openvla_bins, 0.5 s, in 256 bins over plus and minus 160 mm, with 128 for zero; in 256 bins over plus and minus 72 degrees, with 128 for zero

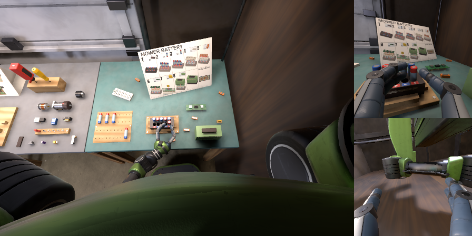R 229 248 459, 3 -25 -97, 9 97 -24, 126, tips 0 -75 146, 12 74 147, -12 74 147. L -53 49 898, 22 -91 35, 97 23 -4, 24, tips 0 21 146, 12 -20 147, -12 -21 147. Base. Head -7 68. Camera 1794, 0 -37 -93

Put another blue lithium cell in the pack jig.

128 128 128 128 128 128 255 128 128 128 128 128 128 128 128 128 124 127 127 138 118 141 50 128 128 128 128 128 128 128 128 128 128 128 128 128 128
